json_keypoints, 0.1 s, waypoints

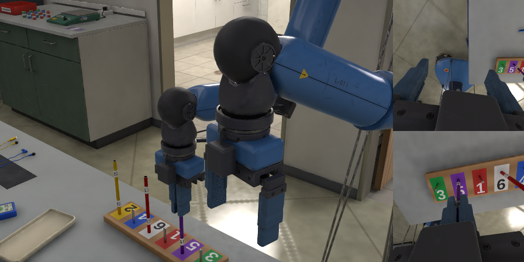R 542 -191 140, 0 0 -100, 20 -98 0, 7. L 631 97 318, 0 0 -100, 0 -100 0, 94. Base. Camera 970 477 669, -53 -75 -41, -81 58 -1
{"right": {"points": [541.9, -190.9, 260.0, 539.2, -177.3, 140.0, 544.6, -204.1, 139.9]}, "left": {"points": [631.0, 96.6, 438.3, 631.2, 39.6, 318.3, 631.2, 153.6, 318.2]}, "base": [0.0, 0.0, 0.000]}

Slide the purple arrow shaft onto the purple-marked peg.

{"right": {"points": [542.5, -190.9, 259.3, 537.1, -165.0, 139.3, 547.0, -216.5, 139.2]}, "left": {"points": [631.2, 96.6, 438.2, 631.3, 39.6, 318.2, 631.3, 153.6, 318.2]}, "base": [0.2, -0.3, 0.000]}
